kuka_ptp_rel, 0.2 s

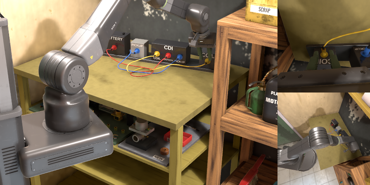R joints -22 62 53 2 44 -19, 771 226 79, 33 16 -93, -63 77 -8, 28. Torso joints 480. Base. Camera -347 -1293 811, 42 80 -43, 89 -46 -1

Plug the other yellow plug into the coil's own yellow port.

PTP_REL {A1 0.64, A2 -4.94, A3 5.35, A4 0.36, A5 -0.37, A6 -0.87}
